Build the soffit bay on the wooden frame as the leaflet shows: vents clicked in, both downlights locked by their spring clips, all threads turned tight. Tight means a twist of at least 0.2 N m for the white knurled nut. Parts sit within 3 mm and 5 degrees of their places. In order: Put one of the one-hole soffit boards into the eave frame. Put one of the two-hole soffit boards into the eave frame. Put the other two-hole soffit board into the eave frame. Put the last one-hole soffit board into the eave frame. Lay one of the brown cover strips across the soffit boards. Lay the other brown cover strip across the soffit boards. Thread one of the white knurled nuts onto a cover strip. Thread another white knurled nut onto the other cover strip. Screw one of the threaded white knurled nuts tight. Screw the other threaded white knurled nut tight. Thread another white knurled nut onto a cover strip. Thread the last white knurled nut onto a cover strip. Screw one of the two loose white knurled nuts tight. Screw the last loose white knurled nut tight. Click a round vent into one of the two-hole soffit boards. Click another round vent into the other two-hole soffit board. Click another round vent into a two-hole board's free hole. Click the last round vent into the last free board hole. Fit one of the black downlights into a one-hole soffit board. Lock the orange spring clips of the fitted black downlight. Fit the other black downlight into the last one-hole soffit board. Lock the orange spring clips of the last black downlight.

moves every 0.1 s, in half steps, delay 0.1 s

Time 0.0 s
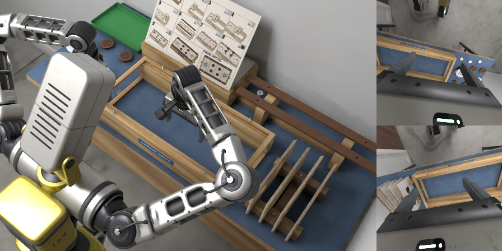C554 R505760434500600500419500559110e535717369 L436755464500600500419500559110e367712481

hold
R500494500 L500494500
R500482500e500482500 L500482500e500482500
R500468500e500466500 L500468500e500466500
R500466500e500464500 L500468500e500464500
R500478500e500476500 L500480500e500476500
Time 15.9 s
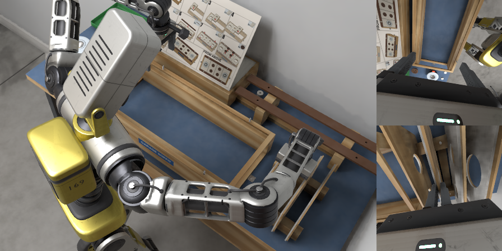C554 R589807422498600502580502439008e549735364 L484758502500600500439500420110e417703527

hold
hold
hold
R500498500
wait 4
R502478499 L500522500500500500473
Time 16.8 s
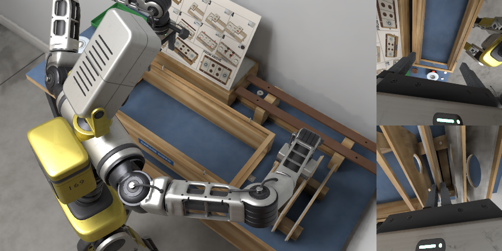C554 R589807422498600502580503440008e549735364 L484758502500600500439500420110e417703527

R502452499 L497544499500498500460
R502422499 L497554499500498500460
R503402497 L497550499500500500475
R504392499 L498532501
R502392499
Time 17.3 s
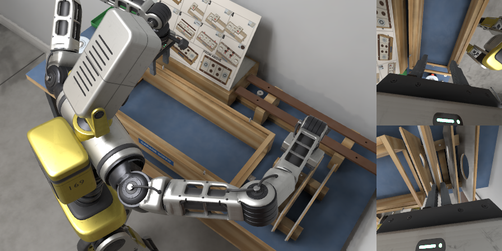C554 R590786422498600502579502439008e547728363 L484769501500600500440500420055e418706530

R500392500e488456513 L500500500
R498398501501500502500
R485422512505500507500
R467452526509500512500
R444484543514500520500
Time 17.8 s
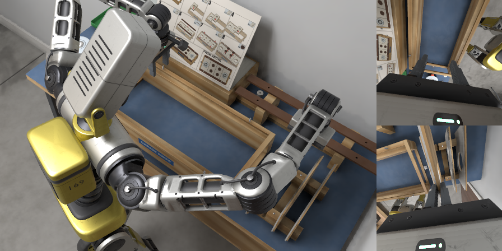C554 R586763424493600505579508439008e545720366 L484769501500600500440500420055e418706530

R426506557521500526500
R417520562522500530500
R417522562522500530500e506518493
R415520563522500530500
R415518563523500532500
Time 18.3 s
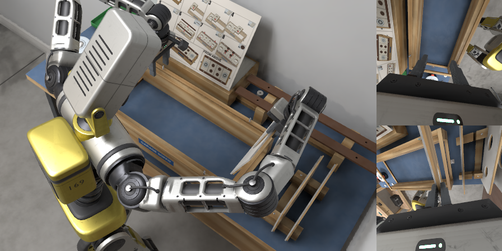C554 R565767440469592524573540444008e547724365 L484769501500600500440500420055e418706530

R416520565525500531500
R418520564524500529500
R415518563522500530500
R415516563523500532500e509528512
R417518562523500532500
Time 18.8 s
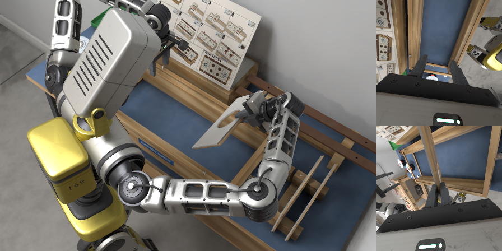C554 R542771458445572542558569456008e549733366 L484769501500600500440500420055e418706530

R419518562523502532500
R419516562525502531500
R419516562524500529500
R419516562522500530500
R419516562523500532500
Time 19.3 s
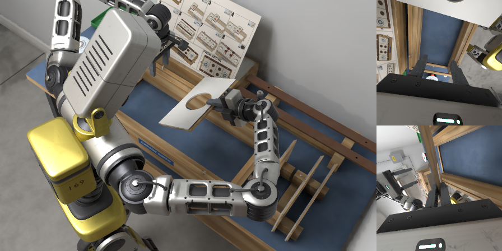C554 R520776474429544554535590473008e552745373 L484769501500600500440500420055e418706530

R419514562525500531500
R421514561525500531500e497570546
R421514561522502530500e490576551
R424516558522502528500e482586552
R440512545518502525500e479576545
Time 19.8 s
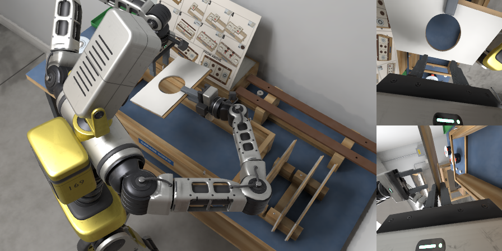C554 R499780490421511560509599493008e550765386 L484769502500600500440500420055e418706530

R459508531514500518500
R479504517508500510500
R490502508
R497500503
R496500501501500502500
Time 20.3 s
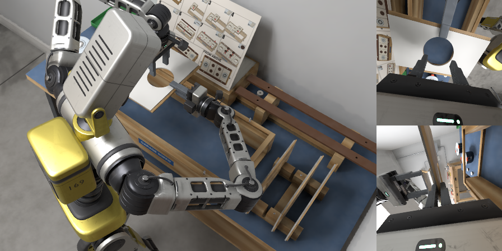C554 R493781495420501560501600500008e547773391 L484769501500600500440500420055e418706530

hold
hold
hold
L503516501499500498500
L503532501e501504504
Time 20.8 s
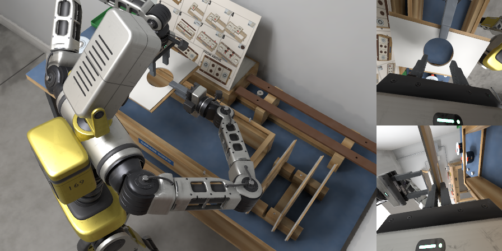C554 R493781495420500560500600500008e547773391 L484770502500600500440500420055e418707530

L501546502499500498500
L503550503
L501544502
L500532500
L500518500
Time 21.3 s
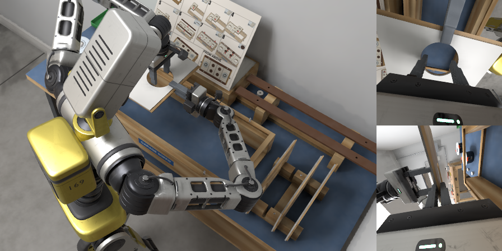C554 R493781495420500560500600500008e547773391 L484782502501600500440500420055e420710532

L500508500500500500521
hold
L500498500
hold
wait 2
R501500497500500500522
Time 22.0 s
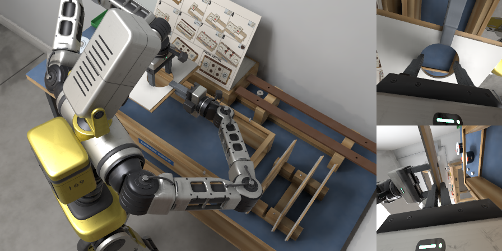C554 R493781495420500561500600500008e547773391 L484783502501600500440500420073e421710532

hold
R503500497
R505500496
R518500486
R535500475499500498500 L498500501
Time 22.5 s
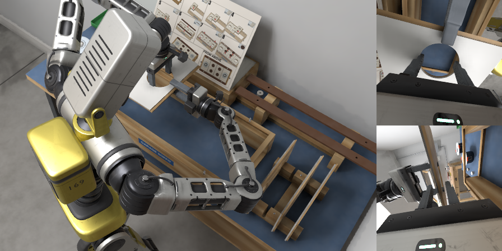C554 R495781493420500561500600500030e548773389 L484783502501600500440500420073e421710532

R559500458494500491500 L491510506
R572500448488500485500 L480522514502500499500e479530519
R570500447483500479500 L465540525e464550529
R561500453481500473500 L456552535502500499500e451566534
R556500457478500470500 L449558539502500499500e441578531
